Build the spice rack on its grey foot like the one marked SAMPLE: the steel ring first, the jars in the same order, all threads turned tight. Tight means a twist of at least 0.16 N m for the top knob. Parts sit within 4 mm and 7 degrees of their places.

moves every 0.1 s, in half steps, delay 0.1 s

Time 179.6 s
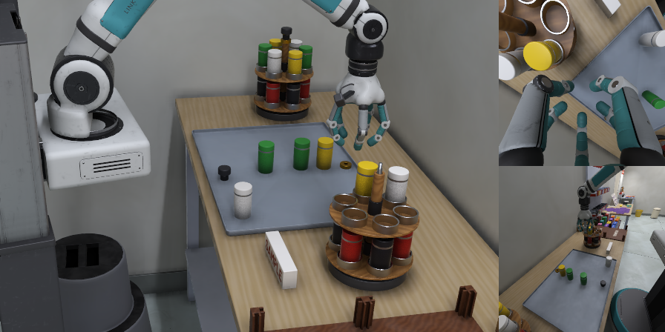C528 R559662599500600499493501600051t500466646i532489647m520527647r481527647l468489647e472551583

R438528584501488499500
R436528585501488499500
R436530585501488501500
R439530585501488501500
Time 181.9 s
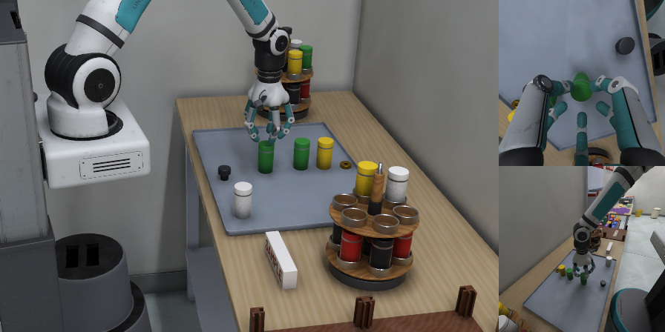C528 R515691665500600500463500593051t500466646i532489647m520527647r481527647l468489647e463556615

hold
hold
hold
R499514499
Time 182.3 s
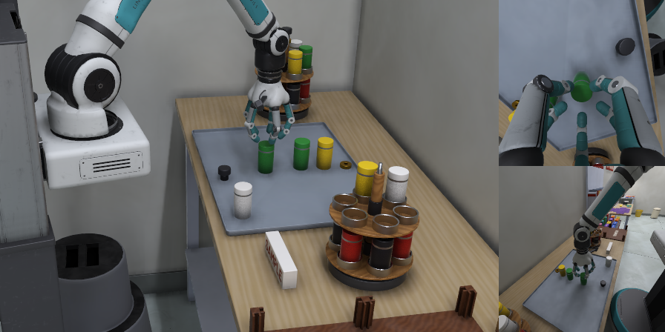C528 R515691664500600500463500593051t500466646i532489647m520527647r481527647l468489647e463556614

R500530497t500501501i498501500m499498500r501498500l502501500
R500536497500498500500t500504501i494502500m497496500r503495500l506502500
R500526497t500505500m497496500
R499514499t500502499i498501499m499499499r501498499l502501499
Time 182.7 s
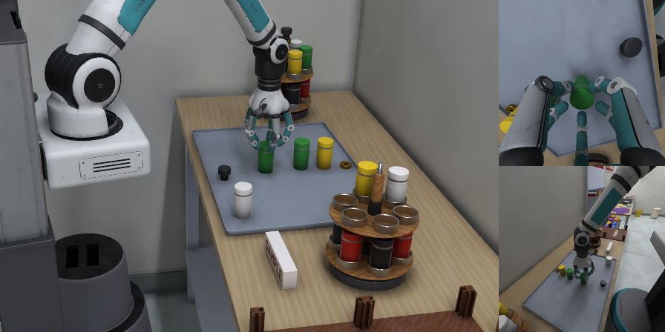C528 R515697664500600500462500593046t500469647i529490647m518525647r482525647l470490647e465558616

R499502499500500500500t500506498i493503497m495494497r505494497l507502497
Rt500502500i498501500m499499500r501499500l502501500
Rt500503499i495502499m497496499r503496499l505501499
Rt500507497i488504495m494491496r507490495l512504495
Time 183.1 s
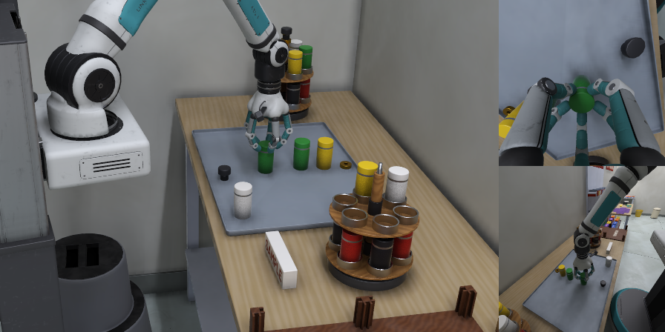C528 R515698664500600500462500592039t500472646i526492647m516522646r484522646l474492646e466560617

Rt500513493i480506489m489484490r512484490l519506490
Rt500513494i480506489m489485490r511484490l519506490
hold
hold
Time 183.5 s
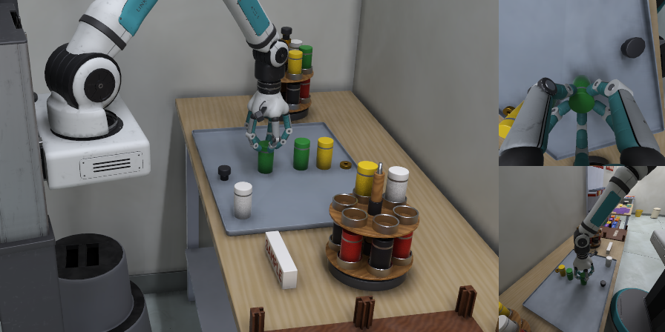C528 R515698664500600500462500592035t500474645i525492646m515520645r485520645l475492646e466560617

R502478489
R507458477
R519448449
R527452422
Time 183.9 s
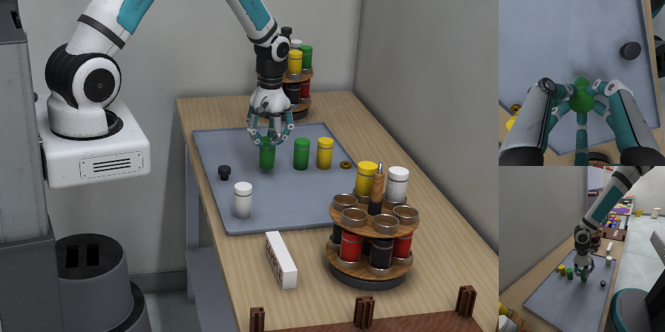C528 R516693662500600500462500592035t500474645i524492646m515520645r485520645l475492646e464557615

R535454408500498500500
R536456403
R537456402
R537456402
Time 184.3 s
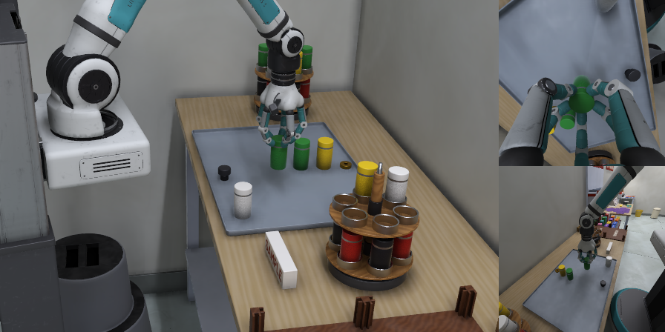C528 R523684642500600500461500592035t500474645i524492646m515520645r485520645l475492646e463550603

R537458402500498500500
R537458402
R537458402497498500500
R537456402497498500500
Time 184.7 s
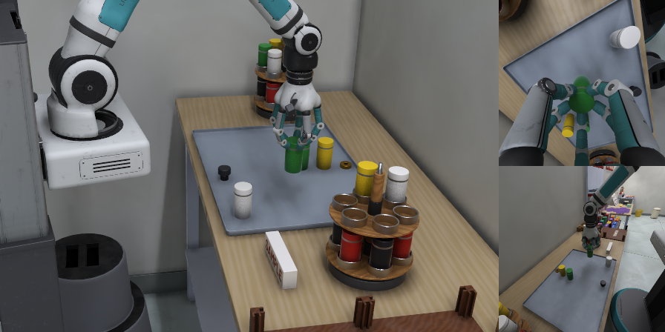C528 R531675622500600501460499592035t500474645i524492646m515520645r485520645l475492646e461546592

R537456402
R537458402
R537458402499498499500
R536458403
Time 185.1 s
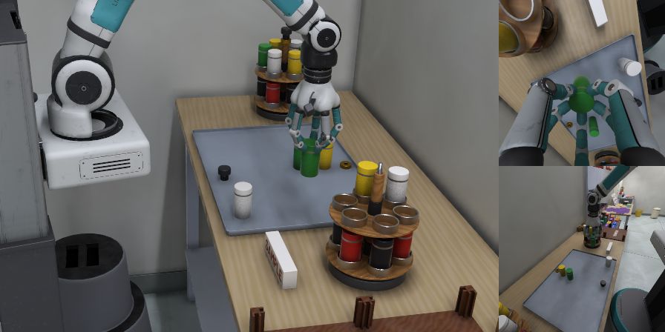C528 R539667601500600500459500591035t500474645i524492646m515520645r485520645l475492646e459543584

R536456403500498500500
R536456403i481507490m490487492l519505490
R536458403
R536462406499498499500
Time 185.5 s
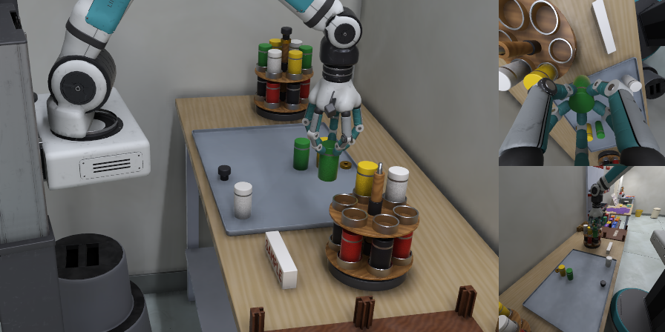C528 R547658580500600501458499591035t500474645i525492646m515520645r485520645l476492646e459543577

R531474418
R525488434
R515508460
R506520481
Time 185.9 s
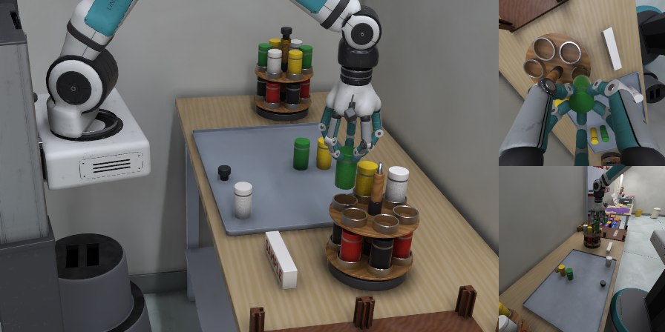C528 R553654564500600500457500590035t500474645i525492646m515520645r485520645l476492646e462544571

R500518494
hold
hold
hold
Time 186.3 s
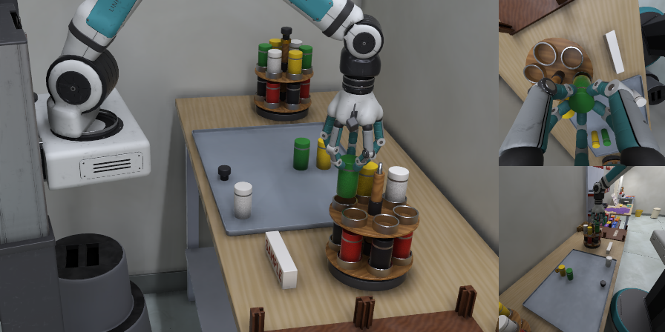C528 R554657563500600500457500590035t500474645i525492646m515520645r485520645l476492646e464546570

hold
hold
R497498503
hold
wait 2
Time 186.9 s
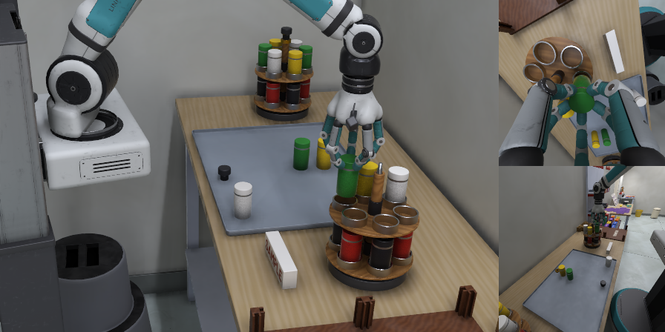C528 R554657563500600500457500590035t500474645i525492646m515520645r485520645l476492646e464546571

R496512499
R496526499
R499532499
R499528499
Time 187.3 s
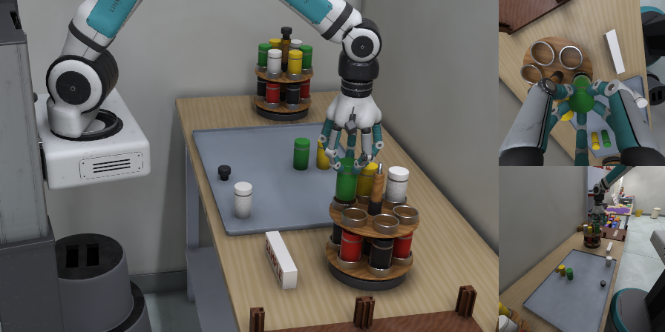C528 R554660563500600500457500590035t500474645i525492646m515520645r485520645l476492646e465546571

R499520499
R499514499501500499500t500509496i485504492m493490494r508489493l515505492
Rt500503499i495502498m497496498r503496498l505502498
Rt500499500i501500500m500501500r500501500l499500500
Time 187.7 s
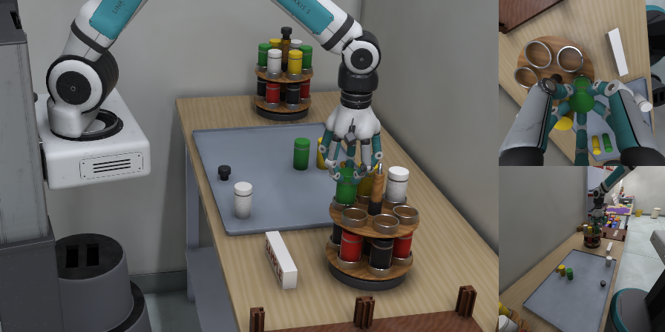C528 R554665563500600500457500590035t500474645i525492646m515520645r485520645l476492646e468548570

R497498500
Rt500499500m500501500r499500500
Rt500499500i501500500r499500500l500499500
Rt500497500i503499500m502502500r498502500l498499500
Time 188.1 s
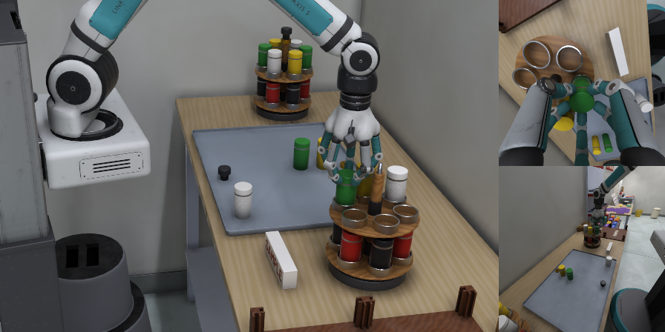C528 R554665563501600500457500590039t500472646i526492646m516522646r484522646l474492646e468548570

Rt500497500l497499500
hold
hold
Rt500501500
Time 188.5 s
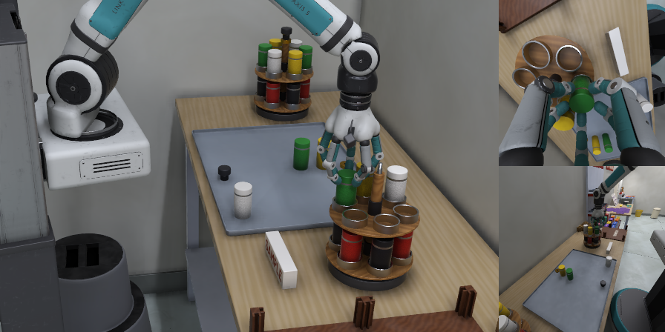C528 R554665563501600501457500590044t500469646i529491646m517524646r482524646l471491646e468548570

Rt500499500i502499500m501501500r499502500l499499500
hold
Rt500499500m501501500l499500500
Rt500499500m501502500l498500500
R499494499t500498501i501500501m501502501r499502501
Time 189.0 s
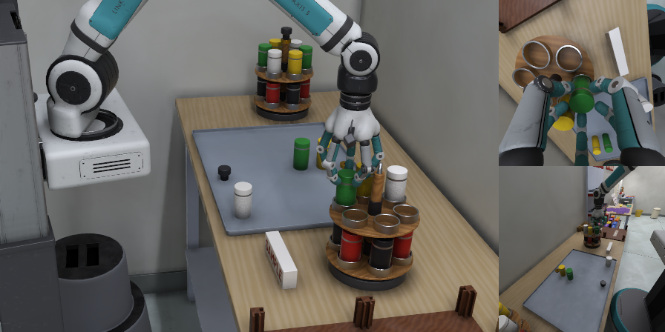C528 R554665563501600501457500590047t500468646i531490646m518525646r481525646l470490646e468548570

R497476500m501502501
R492458503
R473452518m501501500
R451462536l499500500
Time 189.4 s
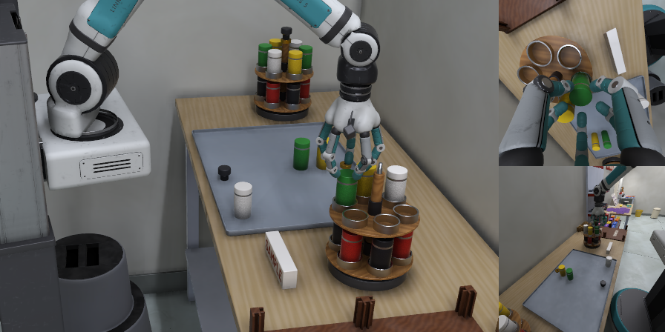C528 R553660564501600501457500591051t500466647i532490647m519527646r480527647l468490646e465546570

R433496550501502501500
R425532556
R424552558499502501500
R425556559499502501500
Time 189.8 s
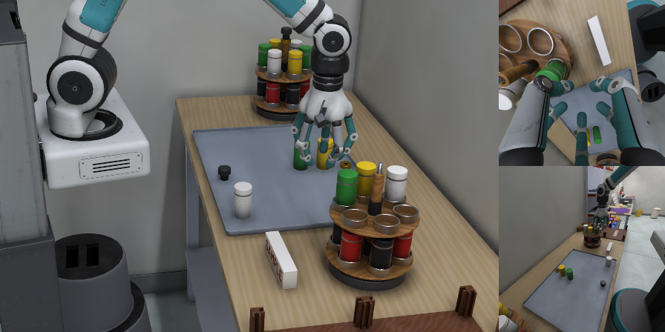C528 R539661575500600501458499591051t500466647i532490647m520527646r480527647l468490646e456541574

R424556558
R424554558501502501500
R424554558501504499500
R425554556
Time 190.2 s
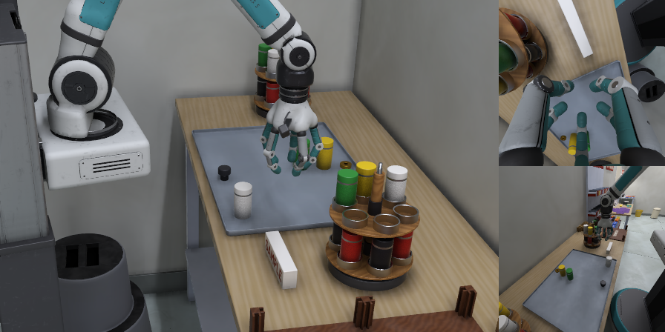C528 R523674588500600500460500592051t500466647i532490647m520527646r480527647l468490646e452540578

R425554556501502501500
R428552553
R436546547501502501500
R445538540
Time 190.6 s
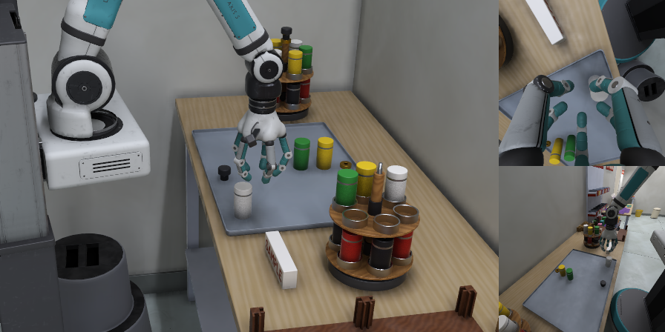C528 R508685600500600500461500592051t500466647i532490647m520527646r480527647l468490646e451540583

R458528529
R471518520
R486508509
hold
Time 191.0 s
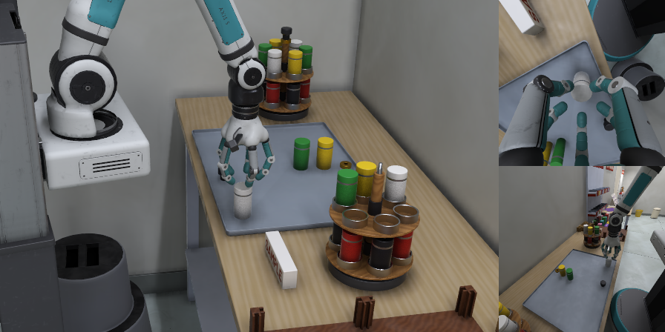C528 R500691606500600500462500592051t500466647i532490647m520527646r480527647l468490646e452541587

R498498496500500500500
hold
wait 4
R500500497
hold
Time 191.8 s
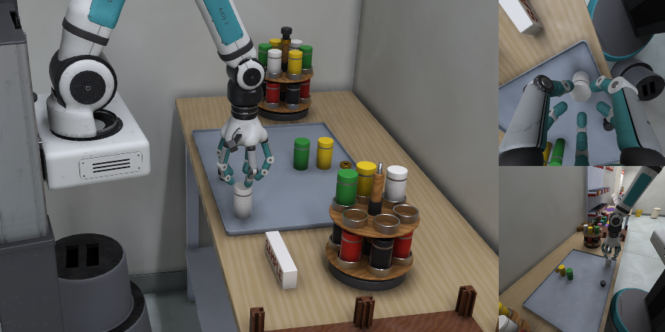C528 R500691606500600500462500592051t500466647i532490647m520527646r480527647l468490646e452541587

R500498497
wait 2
R500516497
R501532499500502500500t500502500i497501500m499499501r501498500l501500501
R501536499t500506500i494502500m497497501r503496500l504501501
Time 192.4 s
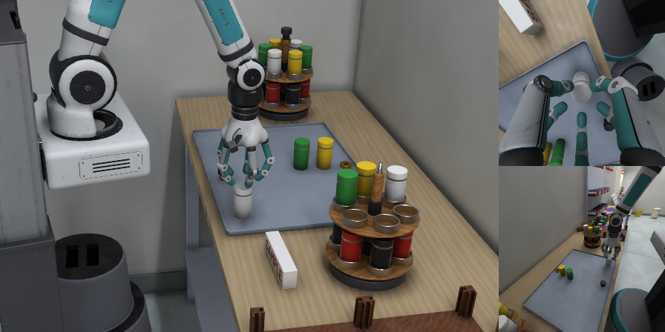C528 R500692606500600500462500592051t500466647i532490647m520527646r480527647l468490646e453541587

R501528499m497496500l504501500
R500516497t500505500m496495500r503496500l506502500
Rt500503499i495502498m497495498r503496498l505502498
Rt500507497i489503495m493491496r507491496l511503496
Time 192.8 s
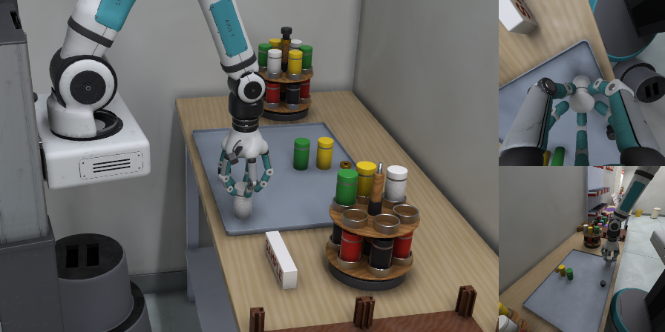C528 R501698606499600500463500593042t500472647i527492647m517524647r483523647l471491647e459544589

Rt500502500i499500500m499498500r500499500l502500500
Rt500503499i496501499m498497499r502497499l503501499
Rt500508497i488504495m493491495r507490495l511504495
Rt500514493i480507489m488484490r512483490l519506490
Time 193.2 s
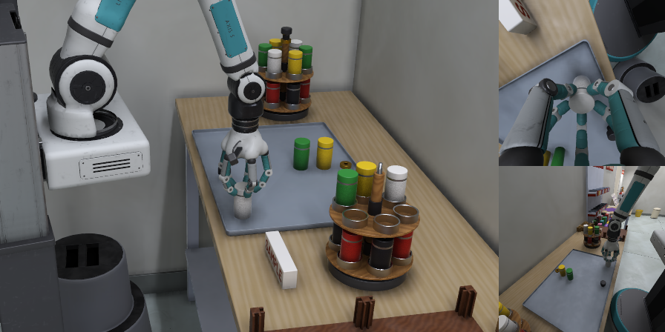C528 R501698606500600500463500593038t500473647i526492647m516522647r484522647l474491647e459544589

Rt500515493i479507489m488483490r513483489l520507490
hold
hold
R500478497i480506489
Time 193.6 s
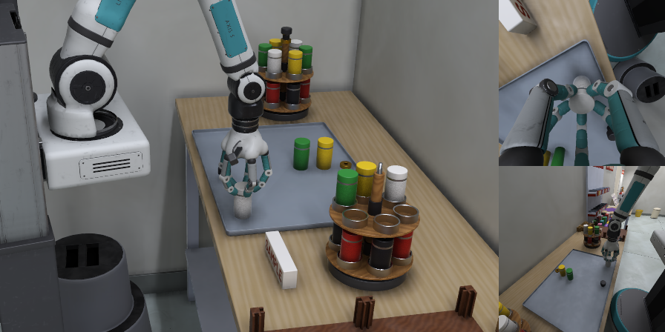C528 R501699606500600500463500593035t500475646i524493646m515521646r485521646l475492646e459544589

R504456493
R513436477
R526428459
R542434441500502500500
